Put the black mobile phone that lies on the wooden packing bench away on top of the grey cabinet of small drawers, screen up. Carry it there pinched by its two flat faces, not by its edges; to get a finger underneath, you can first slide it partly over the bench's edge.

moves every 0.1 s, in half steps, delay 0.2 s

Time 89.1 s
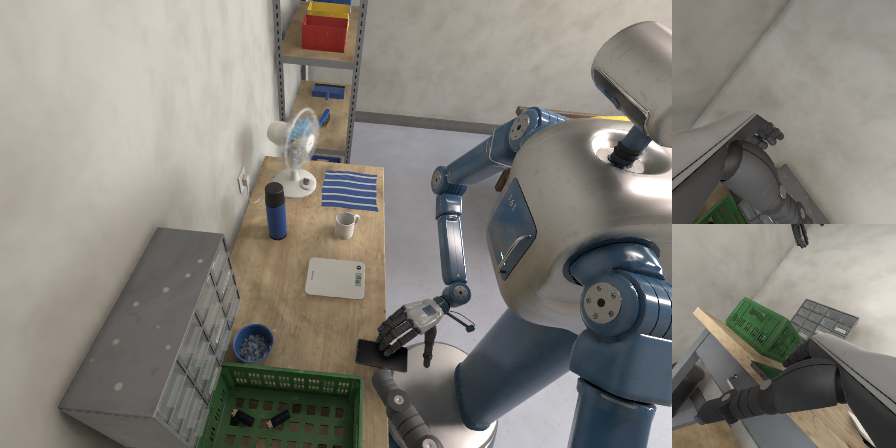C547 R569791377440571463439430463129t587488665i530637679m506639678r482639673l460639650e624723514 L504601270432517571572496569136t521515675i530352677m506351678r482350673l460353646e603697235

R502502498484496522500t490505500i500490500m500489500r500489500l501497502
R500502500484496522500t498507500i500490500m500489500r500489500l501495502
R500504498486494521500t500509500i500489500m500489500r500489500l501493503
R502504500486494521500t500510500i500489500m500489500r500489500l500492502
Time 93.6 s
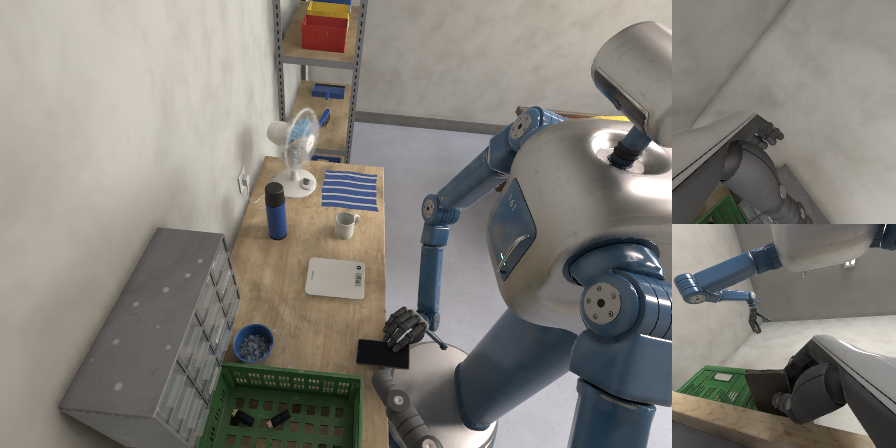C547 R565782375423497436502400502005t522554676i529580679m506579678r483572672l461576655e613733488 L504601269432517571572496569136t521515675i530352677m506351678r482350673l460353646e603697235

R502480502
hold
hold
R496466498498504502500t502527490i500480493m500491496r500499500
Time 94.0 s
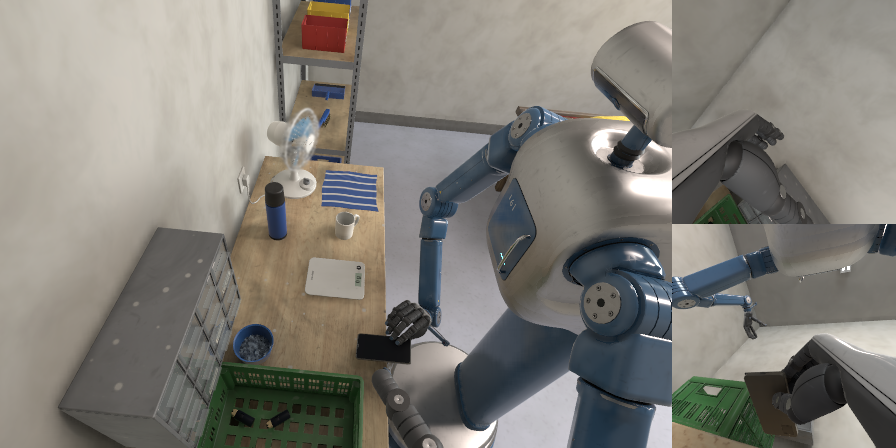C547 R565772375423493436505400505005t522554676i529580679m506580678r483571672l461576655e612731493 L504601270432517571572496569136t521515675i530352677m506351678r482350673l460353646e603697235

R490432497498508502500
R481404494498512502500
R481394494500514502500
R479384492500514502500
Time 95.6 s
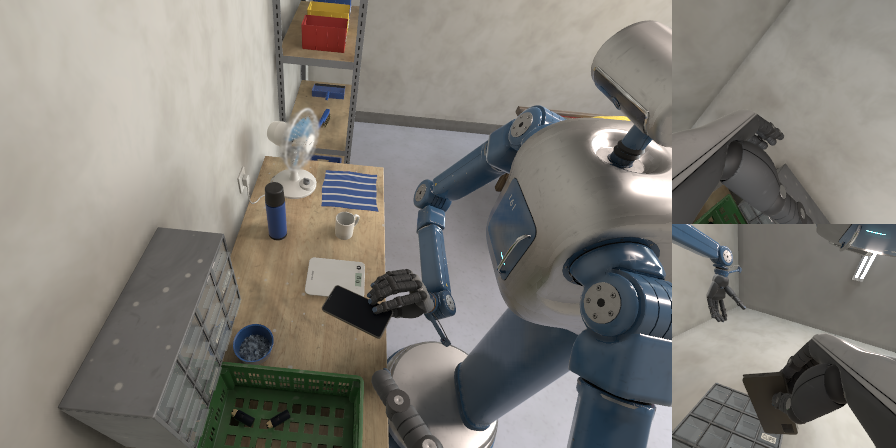C547 R536704366404492472507400502005t522553676i531579679m506580678r483570672l461576655e606728494 L504601269432517571572496569136t521515675i530352677m506351678r482350673l460353646e603697235

R423416473500524502500
R425416473500524502500
R423418471500524502500e449498410
R423418471500522502500e445492409
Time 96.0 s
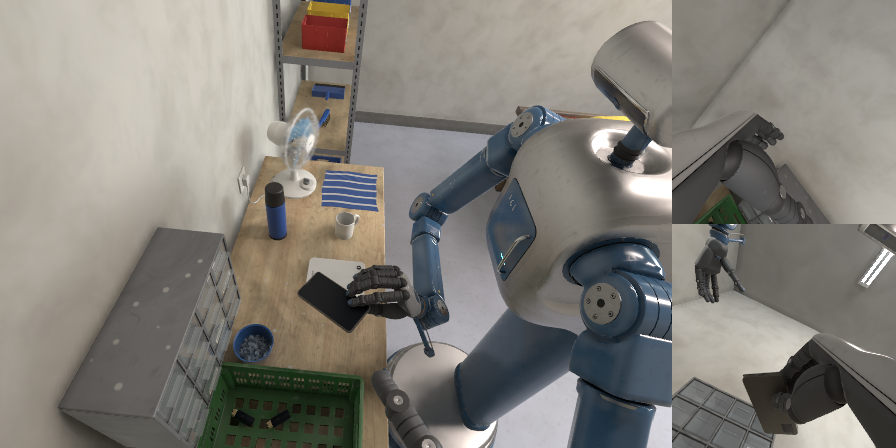C547 R520688361401492489508400501005t522553676i531579679m506580678r483570672l461576655e599731479 L504601270432517571572496569136t521515675i530352677m506351678r482350673l460353646e603697235

R423416471500524502500t502527490i497481492m501490495r500501500e444488403
R421418471500528500500e450484392
R419420472500530500500
R415430476500526500500r500499500e427456409
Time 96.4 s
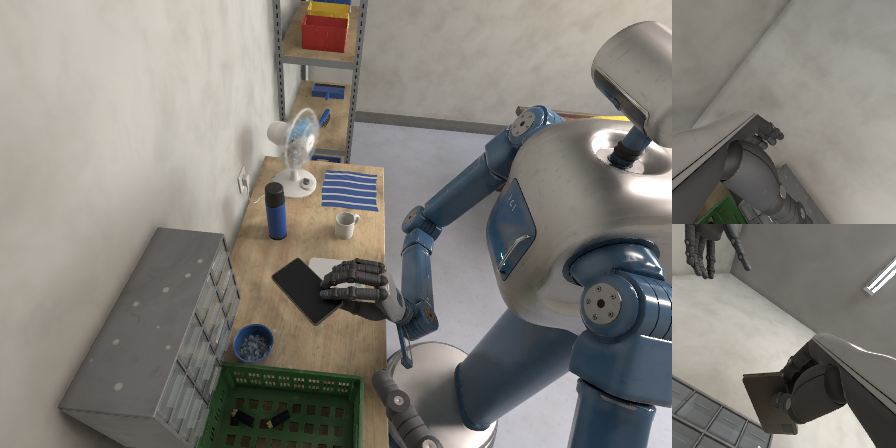C547 R503672356401491506509400500005t522553676i531579679m506580678r483570672l461576655e590731460 L504601269432517571572496569136t521515675i530352677m506351678r482350673l460353646e603697235

R410438481500520502500e390430446
R401450489e368406485
R391464496e368392507
R388482505t502526490r500501500e381388517
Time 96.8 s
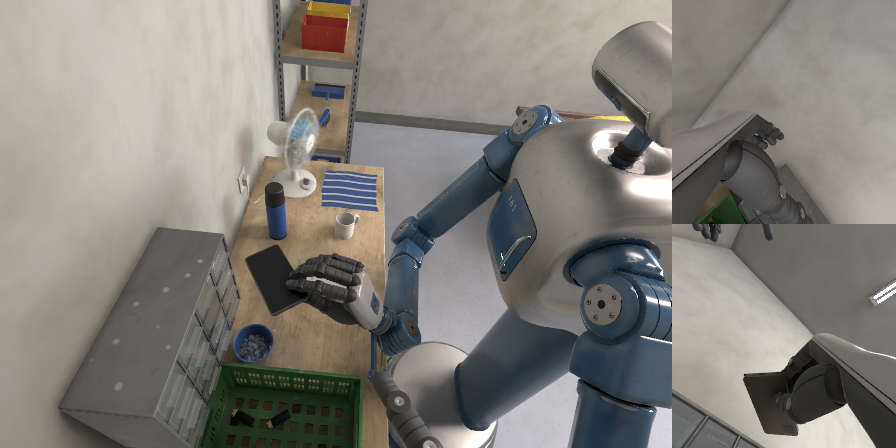C547 R486658351403491525508400498005t522553676i529579679m506579678r483570672l461576655e575722443 L504601269432517571572496569136t521515675i530352677m506351678r482350673l460353646e603697235

R388494509e393388516
R396500510502500498500e409390511
R408502509e424396503
R431500509e445418497
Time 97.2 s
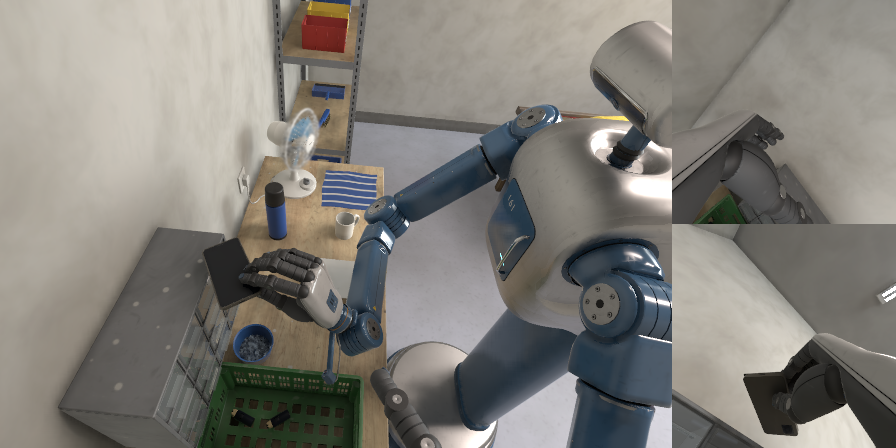C547 R463654351404490526510400498005t522553676i529579679m506579678r483571671l461576655e551701445 L503601270432517571572496569136t521515675i530352677m506351678r482350673l460353646e603697235

R451500509e469452491
R474498506e489480491
R492498505e497494490
hold
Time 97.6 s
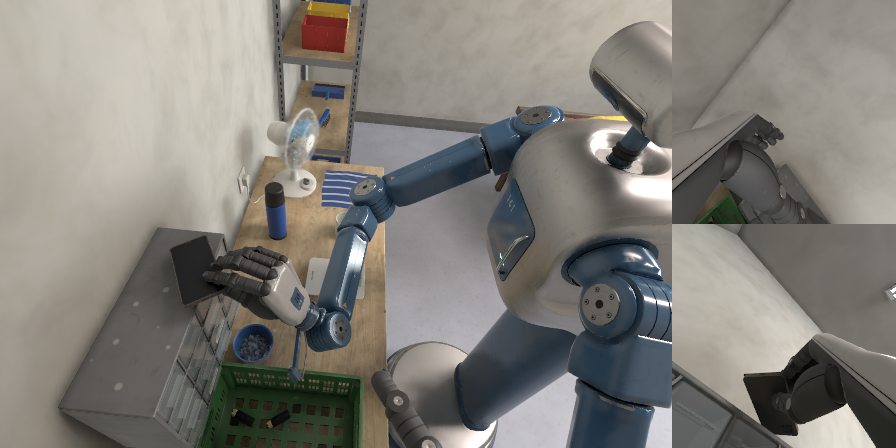C547 R447654353404491526509400498005t522553676i529579679m506579678r483571672l461576655e540685446 L504601269432517571572496569136t521515675i530352677m506351678r482350673l460353646e603697235

hold
hold
hold
hold
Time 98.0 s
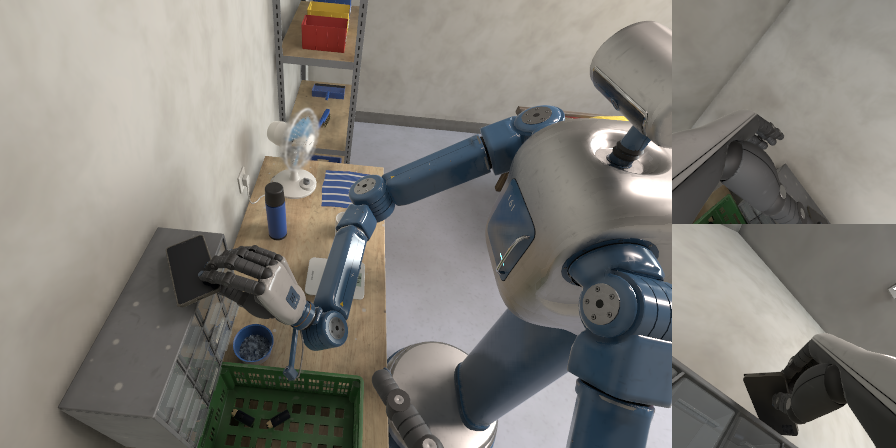C547 R446654353404492526508400498005t522553676i529579679m506579678r483571672l461576655e539684446 L504601270432517571572496569136t521515675i530352677m506351678r482350673l460353646e603697235

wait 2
R506510503
R506526501
R504536502500502502500
R502530502
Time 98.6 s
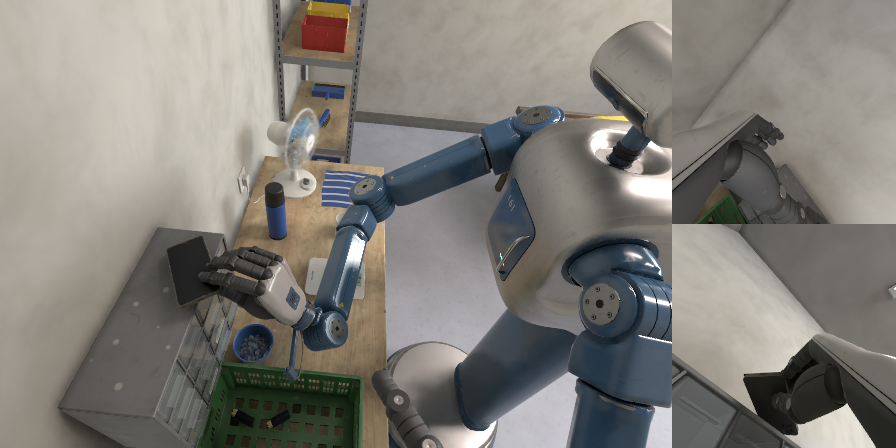C547 R446656353404492526508400498005t522553676i529579679m506579678r483571672l461576655e540685446 L504601270432517571572496569136t521515675i530352677m506351678r482350673l460353646e603697235

R502524504
R504518504
R504512504
R502508504
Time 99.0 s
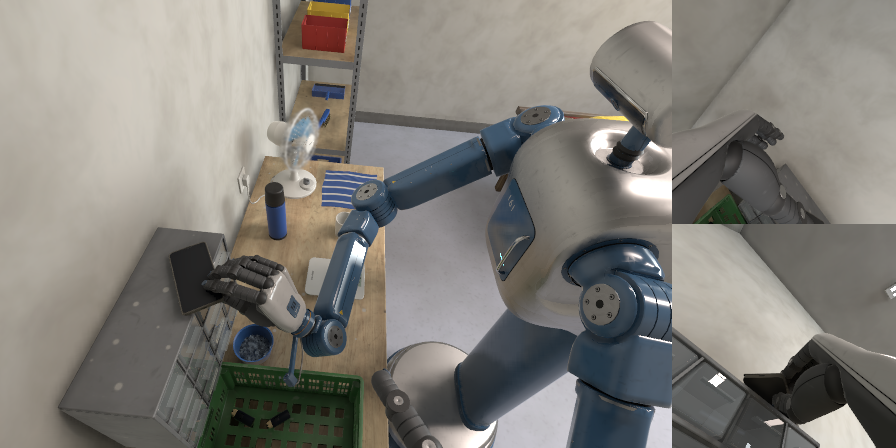C547 R446663353404491527509400498005t522553676i529579679m506579678r483571672l461576655e542688444 L504601269432517571572496569136t521515675i530352677m506351678r482350673l460353646e603697235

hold
R502498502500500498500
R504496502
hold
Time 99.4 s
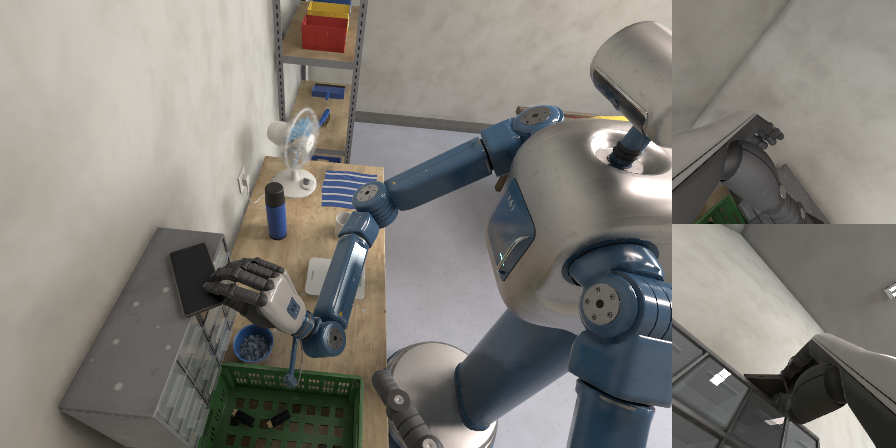C547 R446665353404491527509400498005t521553676i529578678m506579678r483571672l461576655e542689444 L504601270432517571572496569136t521515675i530352677m506351678r482350673l460353646e603697235

Rt501520493i500486494m500493496r500499500
Rt500507498i500495498m500498499
Rt500500499i500501500m500501500r500501500
Rt500500499l500501500
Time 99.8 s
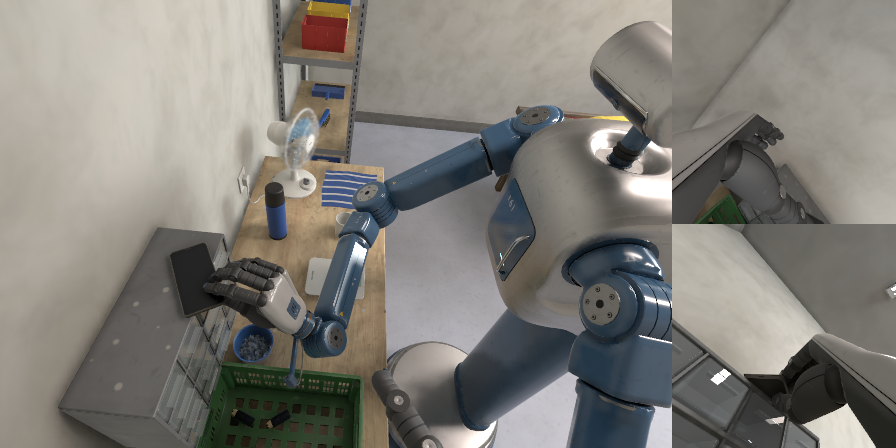C547 R446665353404492527508400498005t521552676i530578678m506579677r483570672l461576655e542689444 L504601269432517571572496569136t521515675i530352677m506351678r482350673l460353646e603697235

Rt500500499i500501500m500501500r500502500l500502500
Ri500501500m500501500r500502500l500502500
Rt500498500i499503500m500503500r500504500l500504500
Rt500495500i500508500m500507500r500509501l500508500
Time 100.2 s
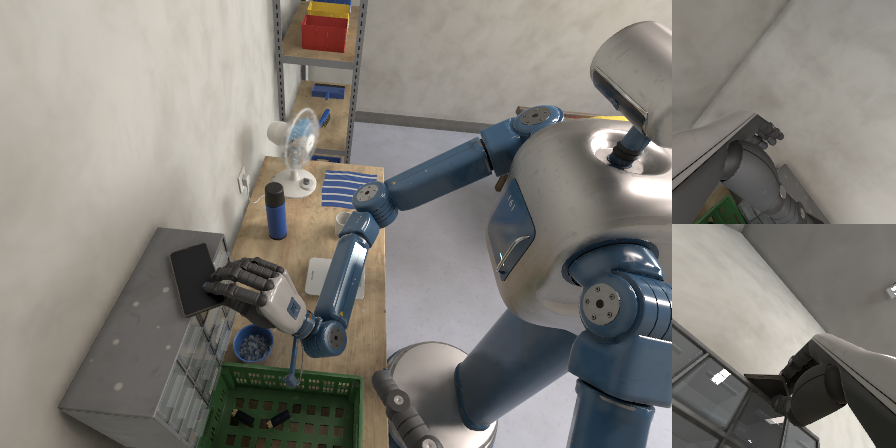C547 R446665353404492527508400498009t521550676i529580678m506580678r483572672l461578655e542689444 L504601270432517571572496569136t521515675i530352677m506351678r482350673l460353646e603697235

Rt500491500i500509499m500508500r500515501l500512500
Rt500495501i501507500r500511500l500512500
Ri501503500r500508500l500507500
Rt500501500
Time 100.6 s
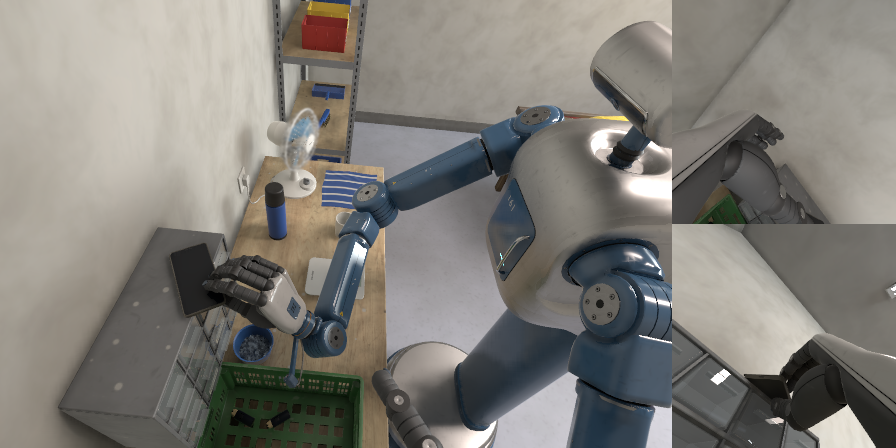C547 R446665353404492527508400498024t521543676i529588678m506588678r483584672l461588655e542689444 L504601270432517571572496569136t521515675i530352677m506351678r482350673l460353646e603697235

R506498501500498500500
R527496491499496494500r500501500e500500500
R550494479497492486500e504508504
R564488472496488476500e509514507
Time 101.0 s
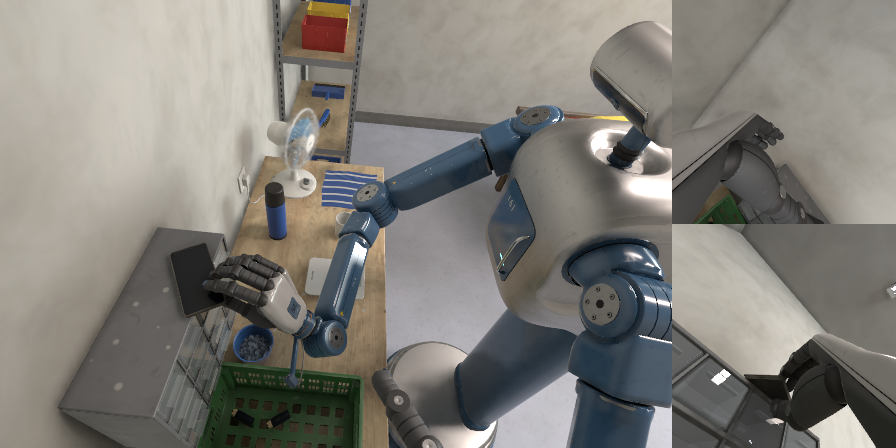C547 R447665353404492526508400498025t521543676i530590678m506589678r483589672l461593655e542689444 L504601269432517571572496569136t521515675i530352677m506351678r482350673l460353646e603697235

R558482474495486470500e509514511
R535470489495484466500e502502520
R510458501495482466500e493490527
R493454509495482466500e489484529
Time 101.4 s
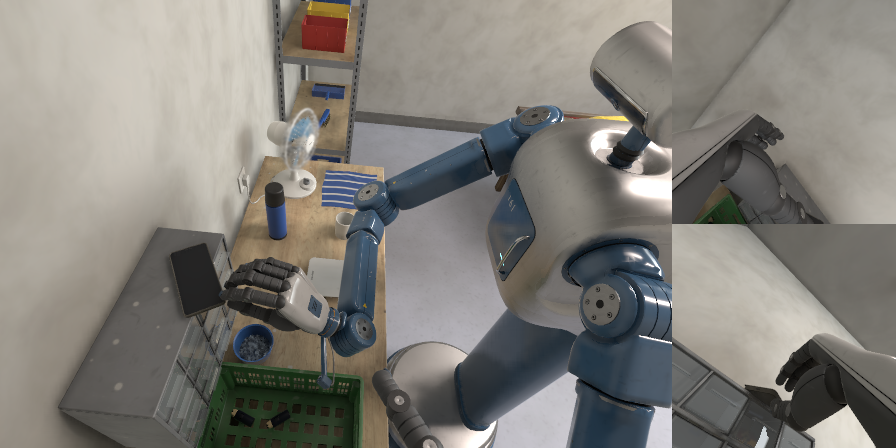C547 R457663346402510518490401500025t521543676i530590678m506589678r483590672l461593655e544691447 L504601269432517572572496569136t521515675i530352677m506351678r482350673l460353646e603697235

R489458509495482468500e488482523
R477470508496488480500e489482513
R461482508e488482503
R444492507e487480495
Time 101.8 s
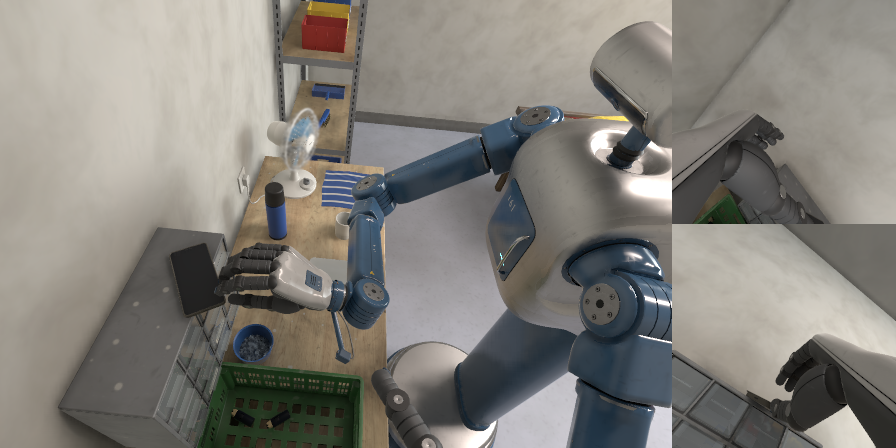C547 R456657347406533505467406501025t521543676i530590678m506589678r483590672l461593655e542689453 L504601270432517571572496569136t521515675i530352677m506351678r482350673l460353646e603697235

R436494508e487480493
R434496508e489480491
R439498510e489480491
R451496511
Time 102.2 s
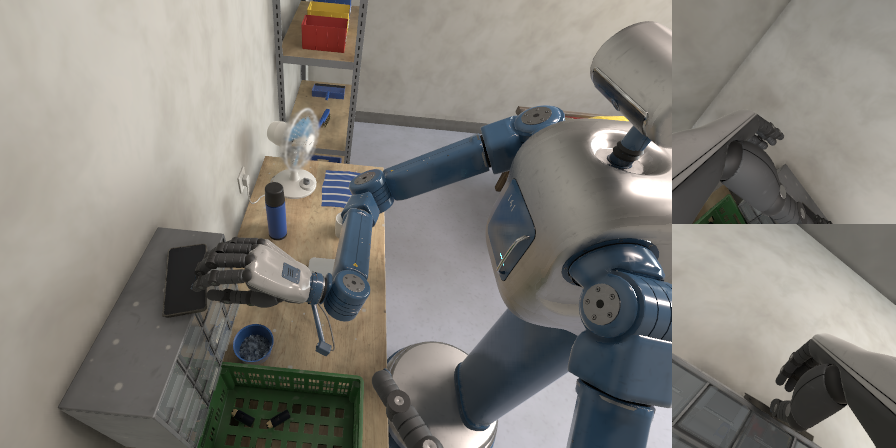C547 R444656348406534504466406501025t521543676i530590678m506589678r483590672l461593655e540685453 L504601269432517571572496569136t521515675i530352677m506351678r482350673l460353646e603697235

R467496509
R482498506
R496496504
R518494502
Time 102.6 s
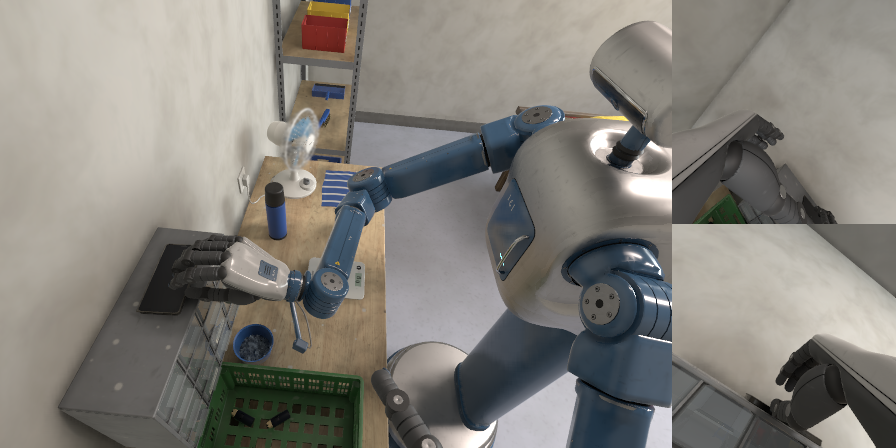C547 R434656349406534504466406501025t521543676i530590678m506589678r483590672l461593655e538682453 L504601270432517571572496569136t521515675i530352677m506351678r482350673l460353646e603697235

R540488500
R562480496e502506500
R572474495e502504498
R552478497
